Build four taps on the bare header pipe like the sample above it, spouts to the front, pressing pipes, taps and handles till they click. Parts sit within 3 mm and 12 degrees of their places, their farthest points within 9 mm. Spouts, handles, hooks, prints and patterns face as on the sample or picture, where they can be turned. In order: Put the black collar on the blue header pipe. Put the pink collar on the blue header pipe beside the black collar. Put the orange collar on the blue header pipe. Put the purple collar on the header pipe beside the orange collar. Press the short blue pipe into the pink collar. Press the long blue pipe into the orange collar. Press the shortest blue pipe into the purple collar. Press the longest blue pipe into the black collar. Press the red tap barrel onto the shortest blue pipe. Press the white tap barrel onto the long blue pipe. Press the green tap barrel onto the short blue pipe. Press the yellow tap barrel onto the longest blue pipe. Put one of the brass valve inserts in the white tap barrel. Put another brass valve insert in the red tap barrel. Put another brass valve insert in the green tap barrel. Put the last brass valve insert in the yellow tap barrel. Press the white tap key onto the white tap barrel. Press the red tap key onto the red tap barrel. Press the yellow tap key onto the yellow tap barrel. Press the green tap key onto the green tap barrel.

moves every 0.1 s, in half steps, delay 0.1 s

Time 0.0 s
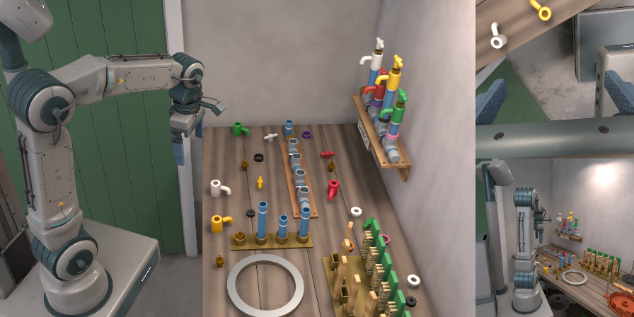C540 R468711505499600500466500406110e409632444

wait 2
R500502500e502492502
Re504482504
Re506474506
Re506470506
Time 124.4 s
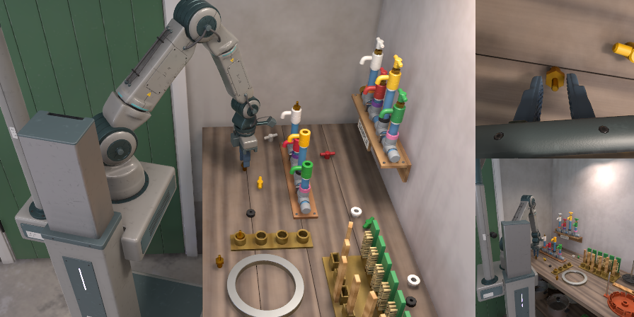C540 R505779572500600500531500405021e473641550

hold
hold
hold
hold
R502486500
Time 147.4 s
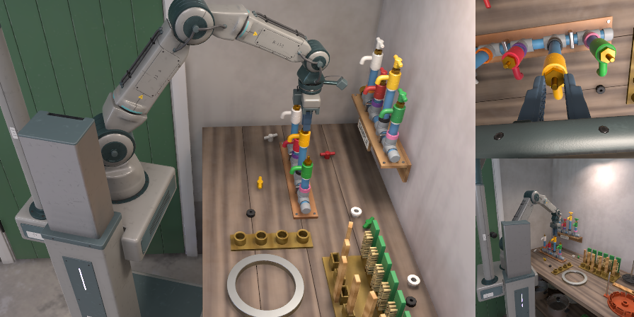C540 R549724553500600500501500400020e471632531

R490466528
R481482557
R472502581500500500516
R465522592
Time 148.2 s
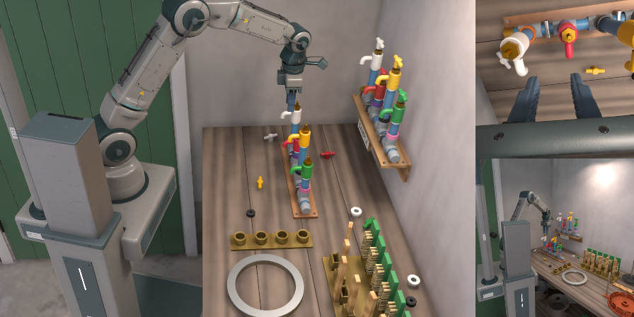C540 R538727581500600500503500400036e467633542

R471542595500488500500
R473544593500488500500
R477554587502488500500
R482570573502488500500
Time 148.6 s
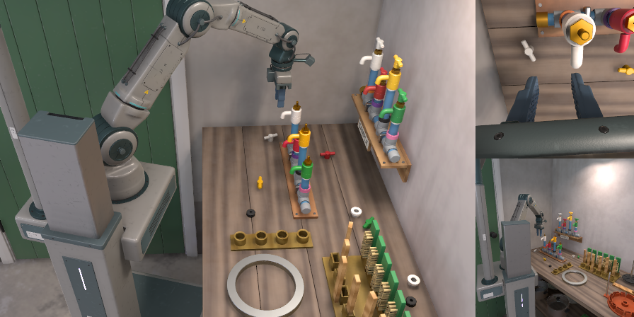C540 R532739603500600500512500401036e469641555

R487588555500488500500
R492598538500490500500
R493602524500492500500
R495600516
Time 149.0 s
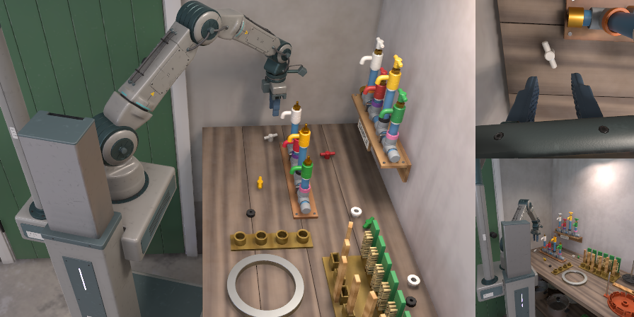C540 R530759612500600499520500402036e474652564

R497594510e527548519
R500570504
R500544500
R498520500
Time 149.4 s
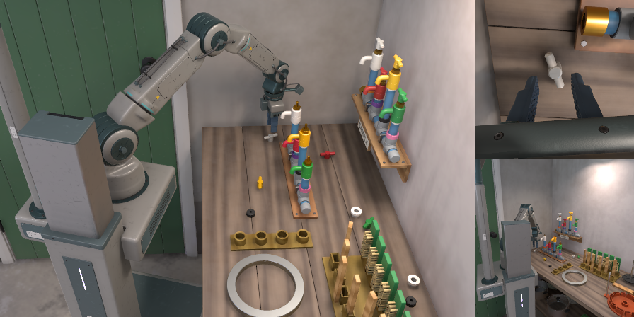C540 R529774613500600499520500402036e479661568

hold
hold
hold
R498512500502498500500
R496526498
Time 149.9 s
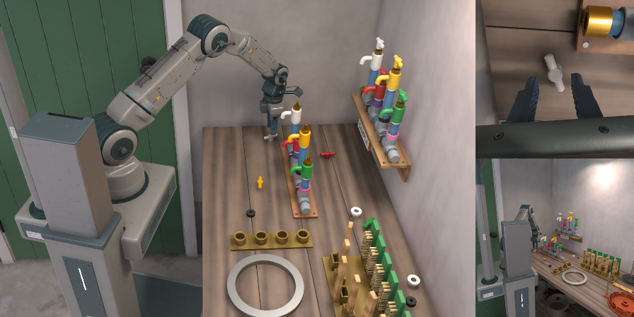C540 R529775613500600500520500402036e479661568

R498534498500498500500
R498534500
R500528500
R500518500
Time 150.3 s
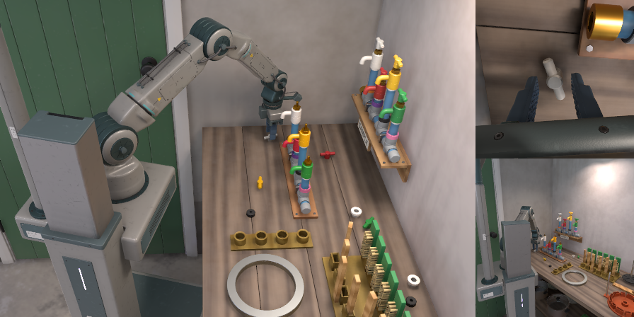C540 R529783613500600500522500402036e481665569

hold
R500502500
R500500500500500500464
hold
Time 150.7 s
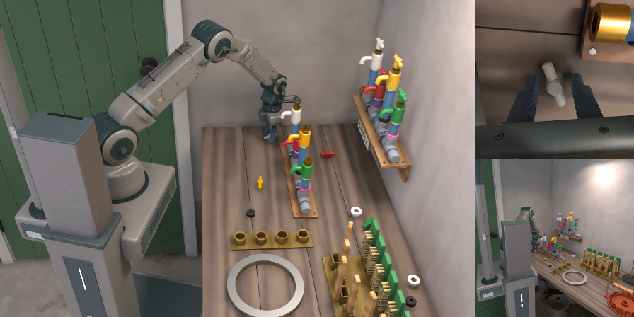C540 R529784613500600500522500402036e481666570

hold
hold
hold
hold
R500486500500498500500
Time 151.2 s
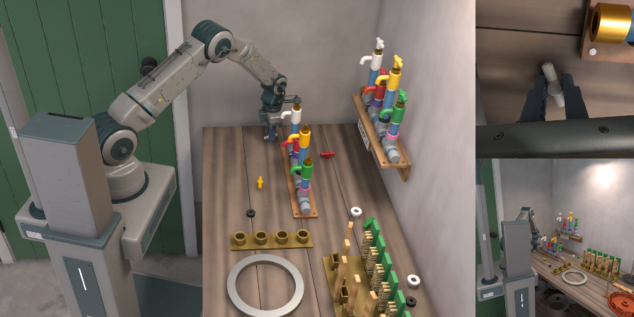C540 R529784613500600500522500402017e481666570

R500468500500494500500
R500440500500482500500
R500418500500468500500
R500402498500456500500
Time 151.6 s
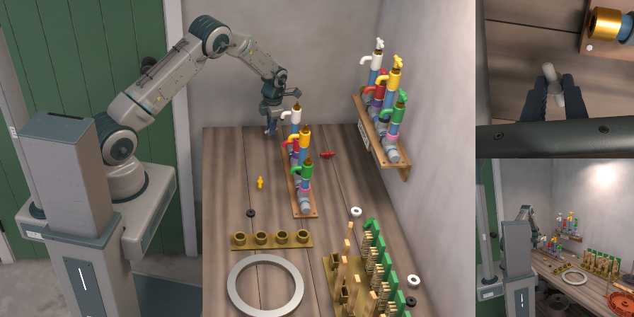C540 R529775613500600500531500405017e480661568

R500396498498450500500
R500394500498446500500
R504396498500444500500
R519404483500444500500
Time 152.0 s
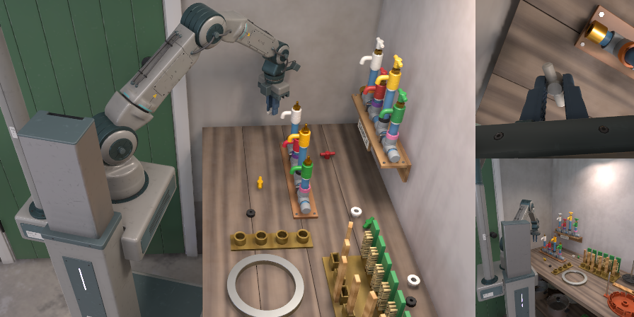C540 R529750613500600500568500427017e475648558

R536414468500444500500
R549424455500446500500
R555430447498448500500
R553434445498452500500
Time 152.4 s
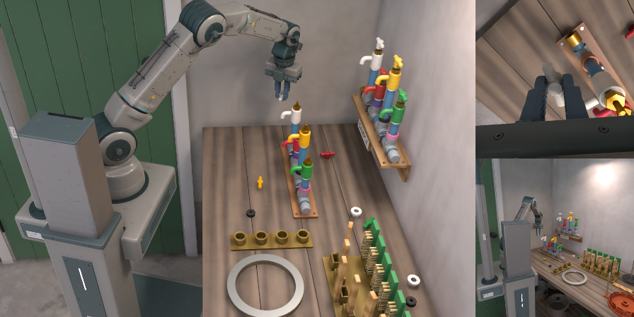C540 R537735606500600500589500455017e476644551

R549442449500458500500
R536458460500470500500
R523478473500482500500
R511492489
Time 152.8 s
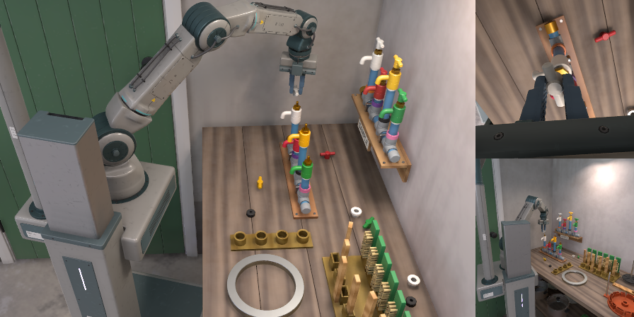C540 R546723595500600500598500482017e479642542

hold
hold
hold
R498512492
R499524482500502500500
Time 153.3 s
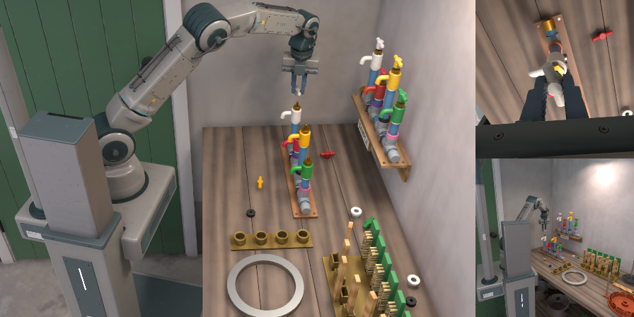C540 R547723595500600500598500483017e480643542

R499526486
R498524496
R500524502
R500524500
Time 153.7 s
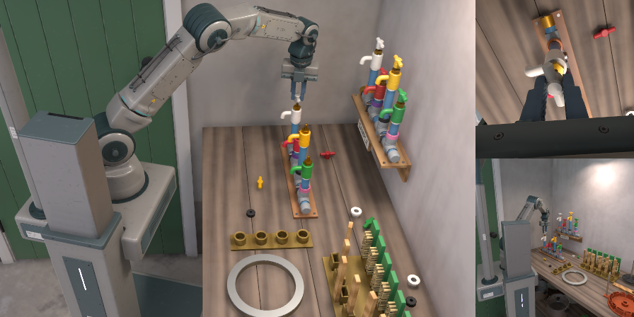C540 R547729592500600500598500482017e480643541

R500526500
R498524500e510510497
R498526502
hold
